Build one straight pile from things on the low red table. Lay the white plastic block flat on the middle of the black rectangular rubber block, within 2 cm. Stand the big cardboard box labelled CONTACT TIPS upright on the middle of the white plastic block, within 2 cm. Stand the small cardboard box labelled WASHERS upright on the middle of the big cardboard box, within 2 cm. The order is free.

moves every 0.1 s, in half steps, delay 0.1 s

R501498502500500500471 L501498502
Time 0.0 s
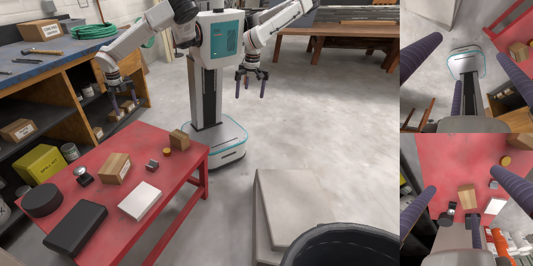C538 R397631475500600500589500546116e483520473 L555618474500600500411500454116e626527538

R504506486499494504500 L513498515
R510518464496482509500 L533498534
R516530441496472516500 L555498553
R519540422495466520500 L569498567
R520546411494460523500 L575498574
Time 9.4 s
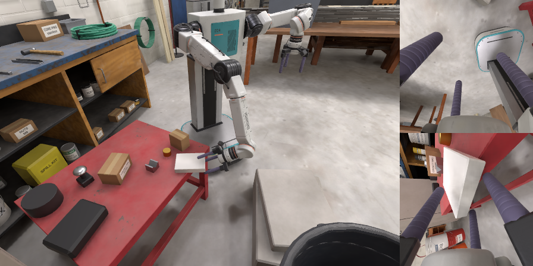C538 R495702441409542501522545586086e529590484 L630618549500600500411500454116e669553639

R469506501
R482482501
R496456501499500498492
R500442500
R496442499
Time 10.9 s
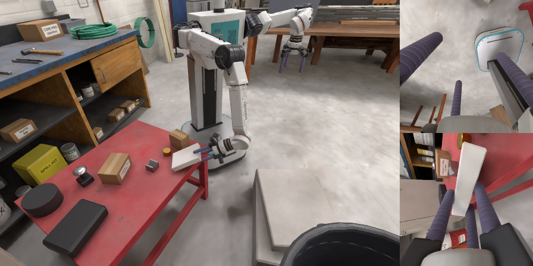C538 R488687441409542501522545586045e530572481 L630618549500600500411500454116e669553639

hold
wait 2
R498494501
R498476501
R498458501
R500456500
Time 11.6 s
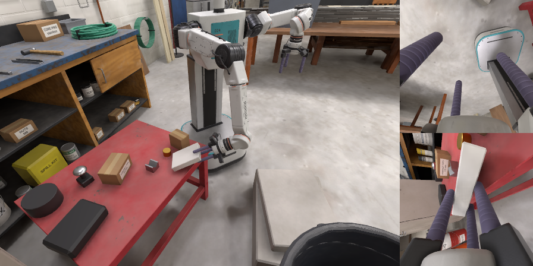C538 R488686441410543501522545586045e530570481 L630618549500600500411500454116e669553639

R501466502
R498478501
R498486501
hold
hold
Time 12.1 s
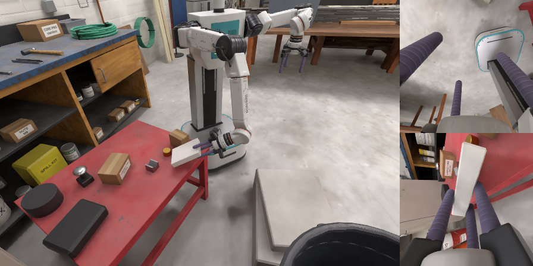C538 R488679441410543501522545586045e531562482 L630618549500600500411500454116e669553639

R498496501501500504500
hold
R498496501499500504500
hold
hold
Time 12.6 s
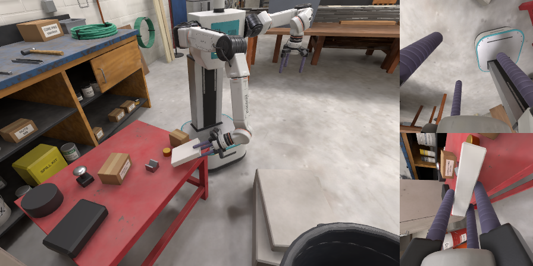C538 R488679441410543501522545586045e532563482 L630618549500600500411500454116e669553639

R480478489501494504500
R461460474501488504500
R438462458501484502500e475464484
R420474446501480502500e467476478
R409484439501480504500e467488480
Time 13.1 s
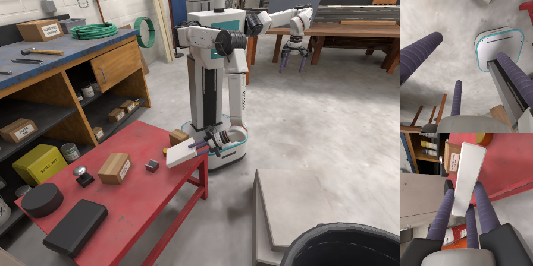C538 R483674437410542494516546588045e529557480 L630618549500600500411500454116e669553639

R411484436501480504500e472500481
R411484438501480504500
R411484436499480504500
R409484437499480504500
R409484439501480504500e463506479
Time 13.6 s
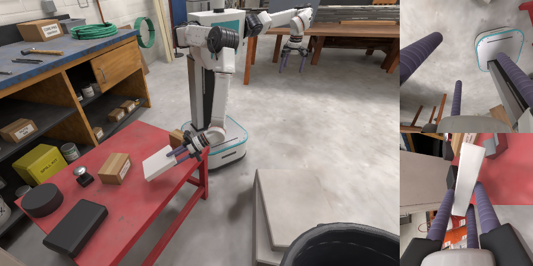C538 R456670417413542474496545589045e521554475 L630618549500600500411500454116e669553639

R411484438501480504500
R411484438499480502500
R411484438499480502500
R411482438499480504500e459522481
R411482436497480505500e453524480
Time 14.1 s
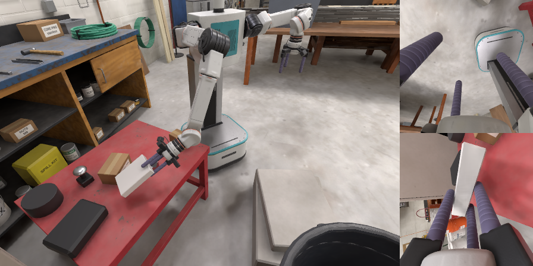C538 R434668401420543459480545587045e511556470 L630618549500600500411500454116e669553639

R411482436497480503500
R413482438499478502500
R413480438499478504500
R411482438497480505500
R411482438497480503500
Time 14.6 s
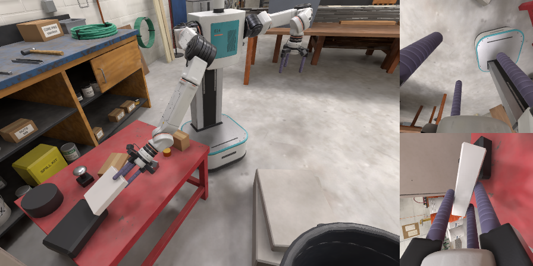C538 R408665382431544442460544581045e496562464 L630617549500600500411500454116e669554639

R414482439497480503500
R416482439497480503500
R421486444497480503500
R432492451497482503500
R456506469497486503500
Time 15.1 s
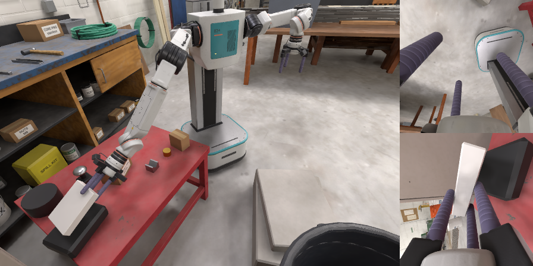C538 R385663365444544430445544571045e466566462 L630617549500600500411500454116e669554639

R481516485497490503500
R496510495
R499498498
R500494500
R501492502496500501500
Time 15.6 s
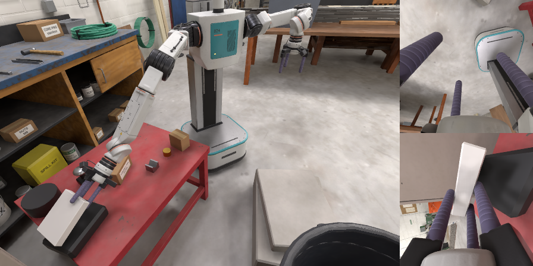C538 R378667360449543426440544567045e455573464 L630617549500600500411500454116e669554639

R501492502494500502500
hold
hold
hold
hold
R501490502
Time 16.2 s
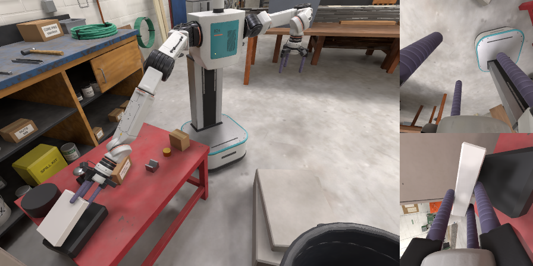C538 R378667360449542425440545566045e455573464 L630617549500600500411500454116e669553639

R502488501
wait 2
R501492504
hold
R501494504
R499506504
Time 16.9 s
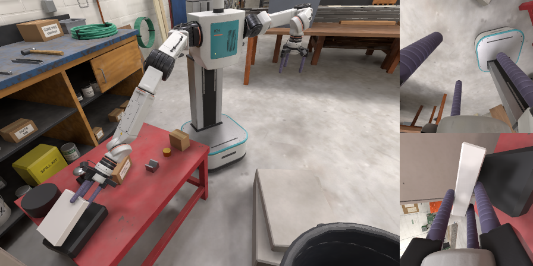C538 R378667360449542425440545566045e455572464 L630617549500600500411500454116e669554639

R499520504498500501519
R500524506
R502520508498500501500
R505522511
R507526510
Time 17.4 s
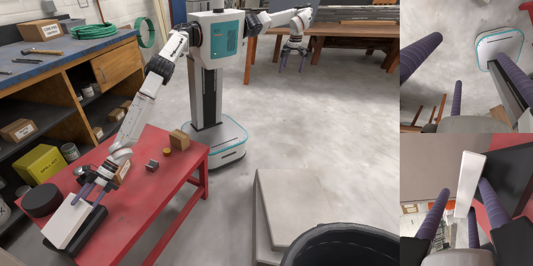C538 R378673361449543425440545566064e455578465 L630617549500600500411500454116e669553639

R505528511
R505526511
R508516514
R511508518
R514500519
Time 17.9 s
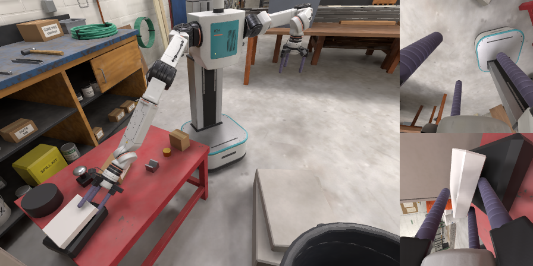C538 R380681363449542425440545566064e456584466 L630617549500600500411500454116e669553639

R514496521
R514494521
R514492521
R517486524
R516478527
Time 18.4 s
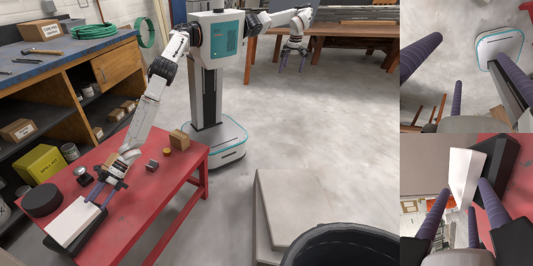C538 R384681369449542425440545566064e458579464 L630617549500600500411500454116e669553639

R514474525
R512476521
R508484512
R504492505
hold
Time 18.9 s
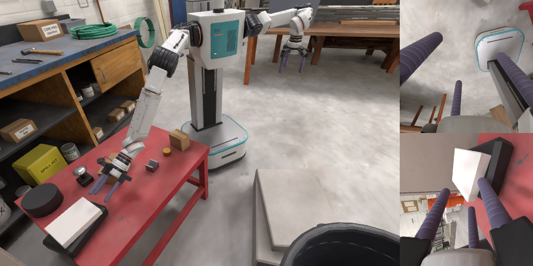C538 R387676374449542425440545566064e460569463 L630618549500600500411500454116e669553639

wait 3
R499498502
R499500502
hold
hold
R496484516499514498500
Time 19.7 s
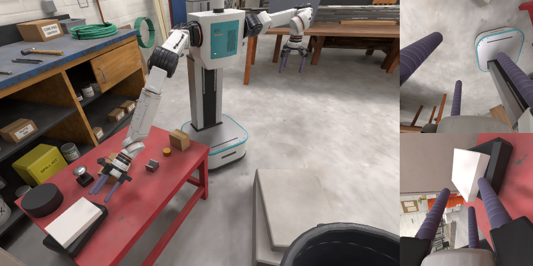C538 R387676374449542425440545566064e460570463 L630617549500600500411500454116e669553639

R492468531499528496500e548478492
R493460535499532496500e567478493
R492460536501534496500e574486495
R490462536500536494500
R491464534499534496500
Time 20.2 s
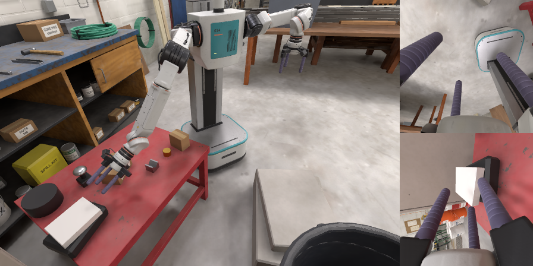C538 R385668382434545440461547579064e472564462 L630618549500600500411500454116e669553639

R494468529499530496500
R496472528499528496500e523484502
R494470529499526496500e496466501
R492466536501530496500e471448502
R491462542501538496500e445436505
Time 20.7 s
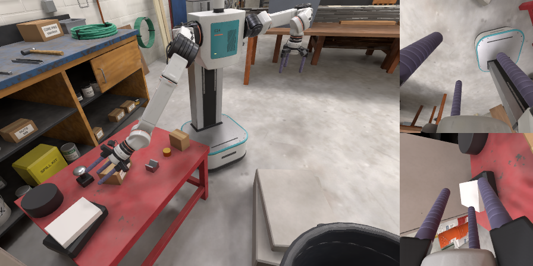C538 R383660389422547459485549586064e481559462 L630618549500600500411500454116e669553639

R492458546500542494500e428432510
R492452552500546494500e431440514
R493446556500552492500
R494446560500556492500
R496444559500556492500
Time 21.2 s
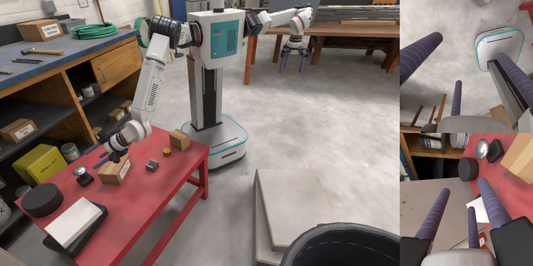C538 R382649401415552490521549584064e466542465 L630617549500600500411500454116e669553639

R496444559500556492500
R496442559502556491500
R498442559502556491500
R500442558500556494500e461500509
R500442558500556494500
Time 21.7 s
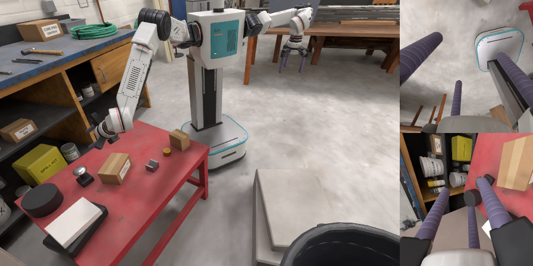C538 R381633419429560536567545559064e456535468 L630617549500600500411500454116e669553639

R502442558500554492500
R501444554502552493500
R502448549503548495500
R500462537501538496500
R499472525501526498500
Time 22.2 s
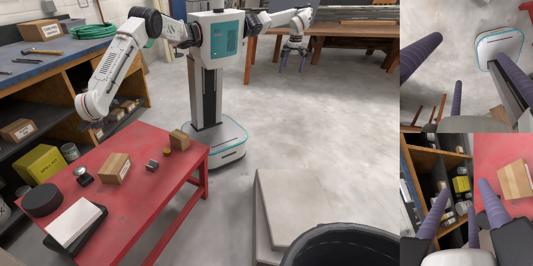C538 R382620431454564562589540524064e446533472 L630617549500600500411500454116e669553639

R500484515502514499500
R500492508
hold
hold
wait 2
R501500502 L501502502
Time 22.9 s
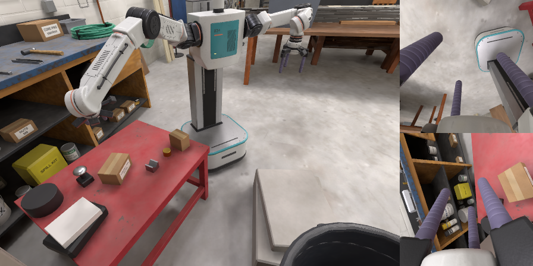C538 R382617435463564567591538514064e444534472 L630617549500600500411500454116e669553639

R501506502e498512499 L501508502e499506498
R501516502e498520501 L501516502e499516498
R499524502e500530500 L501526504e500526500
R501534502e501538498 L501536504e499532498
R501542504e501544498 L501542502e501534498
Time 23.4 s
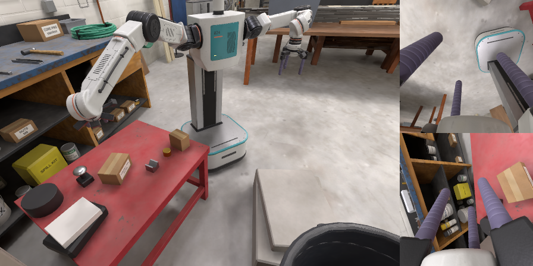C538 R382621434463564567591538514064e443538472 L630621549500600500411500454116e669557639

R501544502e501546498 L501544502e501536498
R501538502e501542498 L501540502e499536498
R501534502e502538499 L501536502e499534498
R501530504e502538499 L501534502e499534498
R501536502e502542499 L501538502e499538498
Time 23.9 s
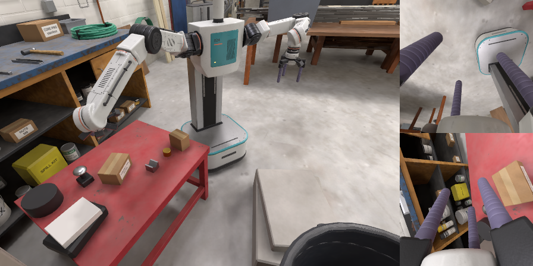C538 R382633434463564567591538514064e443549472 L630633549500600500411500454116e669568639

R501536502e501542498 L501538502e499536498
R501534502e502540499 L501536502e499534498
R501536502e502542499 L499536502e499536498
R501540502e501544498 L501540502e499540498
R501534502e502540499 L501536502e499536498
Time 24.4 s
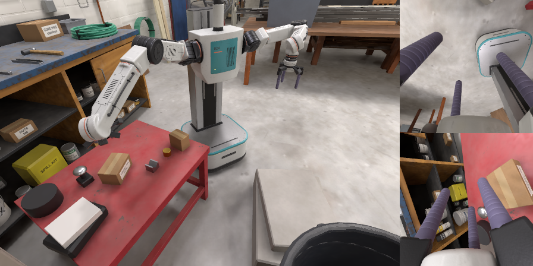C538 R382644434463564567591538514064e443560472 L630644549500600500411500454116e669578639

R501534502e502540499 L501536502e499536498
R501536504e502540499 L501536502e499536498
R501538504e502542499 L501540502e499536498
R501538502e502544499 L501540502e499540498
R501538502e501544498 L501540502e500540500
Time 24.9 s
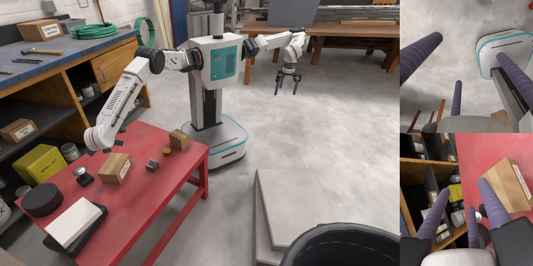C538 R382655435463564567591538514064e443571472 L630655549500600500411500454116e669589639

R499536502e501542498 L501538502e500536500
R499536502e499540498 L501536502e499536498
R501532502e500538500 L501532502e499534498
R501534502e502540499 L501536502e499534498
R501536502e502542499 L501540502e499536498
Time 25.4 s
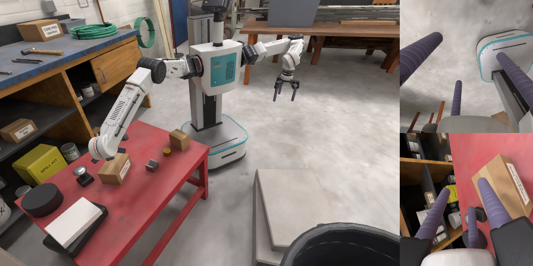C538 R382665435463564567591538514064e443582472 L630666549500600500411500454116e669600639

R501538502e501544498 L501540502e499538498
R501536502e502542499 L501536502e500538500
R501528502e501538502 L501530502e500538500
R501518502e501528502 L501520502e499528498
R501506502 L501510502e501514498
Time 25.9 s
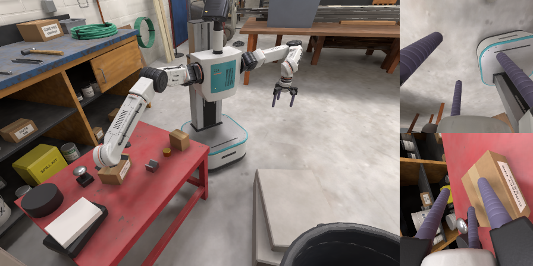C538 R382675435463564567591538514064e443593472 L630675549500600500411500454116e669611639

Le501502498
hold
hold
R501500502
hold
R501502502
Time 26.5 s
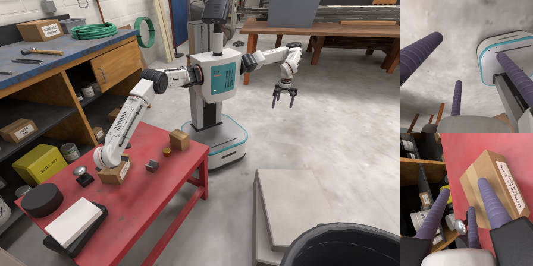C538 R382677435463564567591538514064e443594472 L630677549500600500411500454116e669613639

R500510500
R498516501
R498518501
R505516488498494501500
R518516470498486501500 L498498501
